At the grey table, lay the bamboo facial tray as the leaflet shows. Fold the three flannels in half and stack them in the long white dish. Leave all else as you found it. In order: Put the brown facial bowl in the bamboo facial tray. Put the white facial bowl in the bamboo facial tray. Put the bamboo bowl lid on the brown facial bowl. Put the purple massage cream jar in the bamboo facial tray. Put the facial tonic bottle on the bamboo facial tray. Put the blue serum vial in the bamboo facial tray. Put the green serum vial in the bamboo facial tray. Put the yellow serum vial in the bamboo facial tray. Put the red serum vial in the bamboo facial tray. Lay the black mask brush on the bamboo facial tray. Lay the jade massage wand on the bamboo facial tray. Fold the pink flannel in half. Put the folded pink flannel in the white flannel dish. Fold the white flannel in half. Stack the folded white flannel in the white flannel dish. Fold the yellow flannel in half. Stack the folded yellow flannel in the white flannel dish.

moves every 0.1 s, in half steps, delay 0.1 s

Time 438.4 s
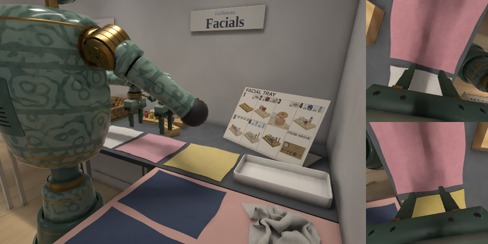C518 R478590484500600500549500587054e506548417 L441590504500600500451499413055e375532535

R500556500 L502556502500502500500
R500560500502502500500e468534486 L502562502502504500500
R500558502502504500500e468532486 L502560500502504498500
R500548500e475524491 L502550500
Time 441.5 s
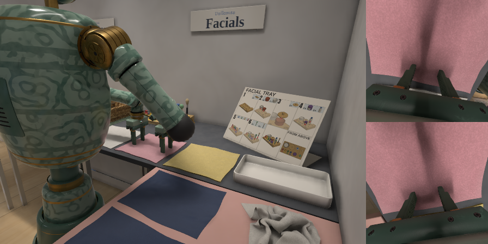C518 R478612484500600500552500586047e496559413 L442613505500600500448500415047e374545527

hold
hold
R500504498500500500495 L500506500500500500495
hold
L500504500
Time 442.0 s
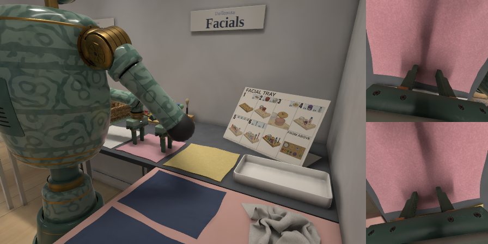C518 R478612484500600500552500586042e496559413 L442613505500600500448500415043e374545527

hold
R500504498500500500495 L500504500500500500495
hold
hold
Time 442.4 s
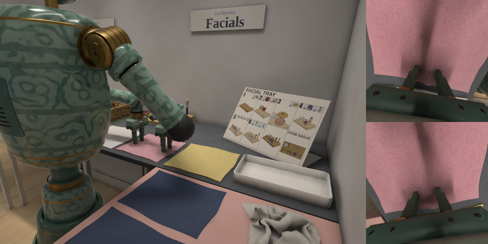C518 R478612484500600501552499586038e496559413 L442613505500600500448500415039e374545527

hold
R500506498498500500495 L500504498500500500495
hold
R500504498
hold
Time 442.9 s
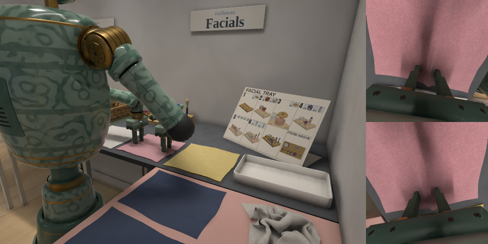C518 R478612484500600500552500586034e496559413 L442613505500600500448500415034e374545527

R500504500500500500495 L500504500500500500495
hold
hold
R500506498
R500504498500500500495 L500506500500498500495
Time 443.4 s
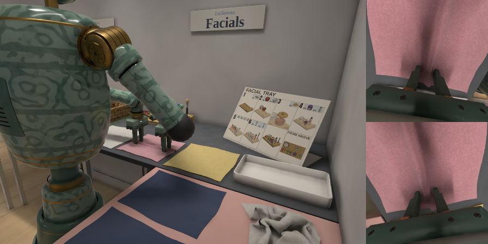C518 R478612484500600500552500586030e496559413 L442613505500600500448500415030e374545527

hold
L498504500500500500500
hold
R500506498498500500495 L500504500500500500495
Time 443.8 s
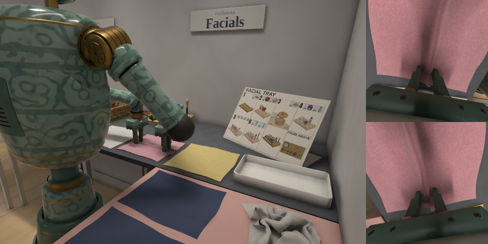C518 R478612484500600501552499586026e496559413 L442613505500600500448500415026e374545527

hold
R500504498
L500506500
R500504500500500500495 L500506500500500500495
L498504500
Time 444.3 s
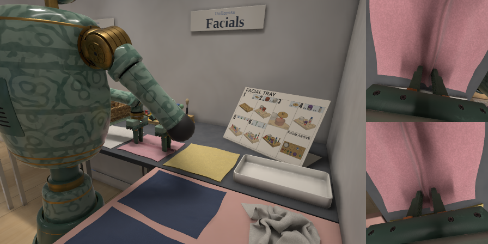C518 R478612484500600500552500586018e496559413 L443613505500600500448500414019e374545527

hold
hold
R500504498500500500495 L500504500500500500495
hold
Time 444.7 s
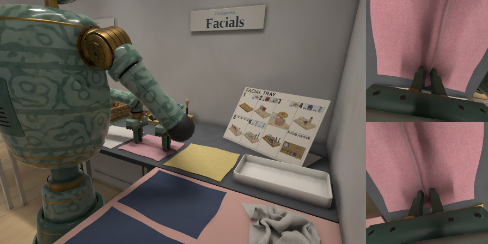C518 R478612484500600500552500586014e496559413 L442613504500600500448500414015e374546527

L500506500
hold
R500506498498500500495 L500504500500500500494
hold
hold
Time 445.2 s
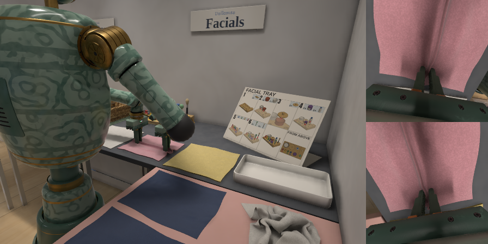C518 R478612484500600500552500586010e496559413 L442613504501600500448500414011e374546527

R500504498
R500504498500500500497 L500504502500500500497
L500504502500500500497
hold
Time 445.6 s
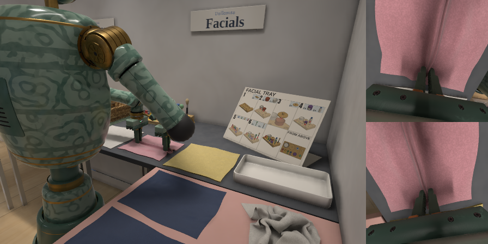C518 R478612484500600501552499586008e496559413 L443613505501600500448500414008e374545527

hold
hold
L498506500
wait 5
L498504500
hold
hold
L500506500
hold
hold
hold
R502506498 L498504500
hold
hold
R502504498
hold
L500506500
hold
hold
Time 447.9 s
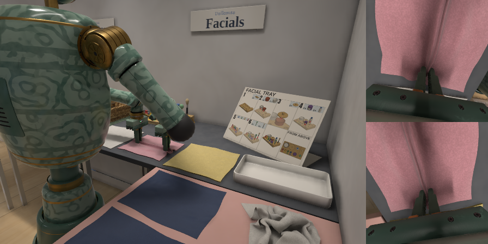C518 R478612484500600501552499586008e496559413 L442612504501600500448500414008e374546527

R502506498
L498504500
hold
hold
R502504498
L500506500
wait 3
L498504500
R502506498
hold
hold
R502504498
L500506500
hold
hold
R502506498 L498504500
hold
hold
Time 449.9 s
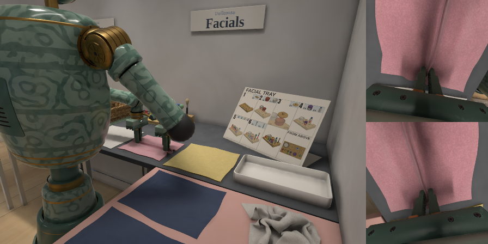C518 R478612484500600501552499586008e496559413 L442612504501600500448500414007e374545527

hold
R502504498 L500506500
hold
hold
hold
R502506498 L498504500
hold
hold
R502504498
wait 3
R502502498 L500502500
R502496498 L500496500
R500486498 L498488500
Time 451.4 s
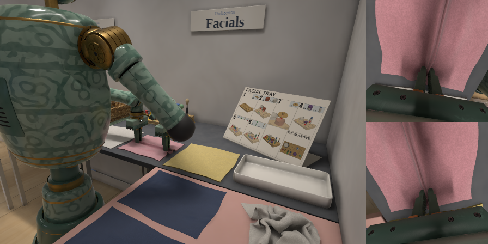C518 R478612484500600501552500586008e496559413 L443612504501600500448500414007e374545527

R500476498 L498478500
R498468496 L498466498
R497462494 L498460496
R497458492 L495458493500498502500
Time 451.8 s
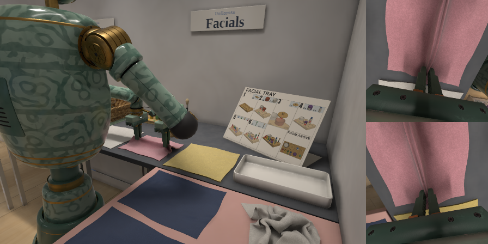C518 R478606484500600501552499586008e498557413 L442606504501600500448500414007e374543529

R495458493 L495458491
R495460489498498500500 L493460489
R492460487 L492460487
R492462485 L490462485
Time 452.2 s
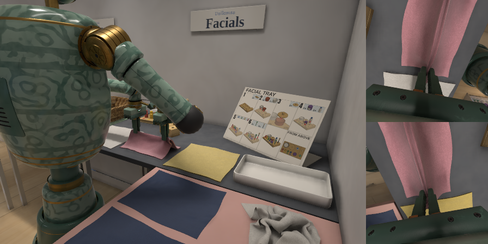C518 R477597482500600501551499586008e503552414 L441597502500600500449500414007e375538532

R490464483498500500500e514482500 L490462483
R490464481e514482500 L487464479
R487466479 L487466477500498500500
R485468476 L485468476
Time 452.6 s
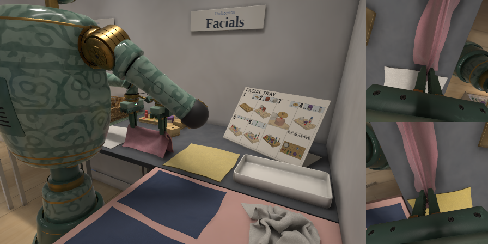C518 R474588477500600500551500586007e507547413 L438588497500600500450500414007e376532535

R485470476498498500500 L485470476
R487476477 L487476477
R490482483 L490482481
R493488489 L492488487
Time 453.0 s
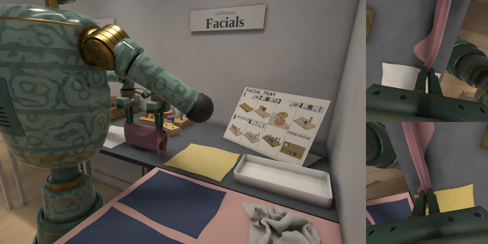C518 R472582472500600500550500587008e510542413 L436583492500600500450500413007e377528536

R495492493 L495492493
L498496496
hold
hold
